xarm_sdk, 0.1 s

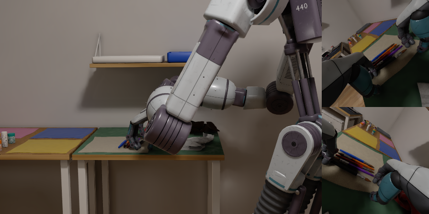R 688 -36 781, 0 0 -100, 89 46 0, 30, tips 22 32 153, 30 83 154, 6 83 155. L 569 120 781, 0 0 -100, -90 -44 0, 30, tips 21 -32 153, 30 -83 155, 6 -83 154. Base. Camera -784 1398 1202, 69 -71 -14, -72 -70 -1
right.set_servo_cartesian([688.0, -36.4, 780.7, 179.8, 0.1, 117.1])
right.set_gripper_position(216)
right.move_thumb(21.6, 32.4, 153.4)
right.move_index(29.7, 83.0, 154.2)
right.move_middle(6.3, 83.0, 154.7)
left.set_servo_cartesian([568.8, 119.8, 780.6, -179.9, -0.2, -63.9])
left.set_gripper_position(215)
left.move_thumb(21.5, -32.4, 153.3)
left.move_index(29.6, -83.1, 154.6)
left.move_middle(6.1, -82.9, 154.4)
base.move(0.0, 0.0, 0.0)

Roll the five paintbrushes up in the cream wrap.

right.set_servo_cartesian([687.9, -36.4, 777.2, 179.8, 0.1, 117.1])
right.set_gripper_position(212)
right.move_thumb(21.7, 32.6, 153.4)
right.move_index(30.5, 83.3, 154.7)
right.move_middle(6.3, 82.6, 154.3)
left.set_servo_cartesian([568.7, 119.8, 777.6, -179.9, -0.1, -63.9])
left.move_thumb(21.7, -32.7, 153.3)
left.move_index(29.7, -83.8, 154.6)
left.move_middle(6.0, -82.8, 154.5)
base.move(0.0, -0.2, 0.0)
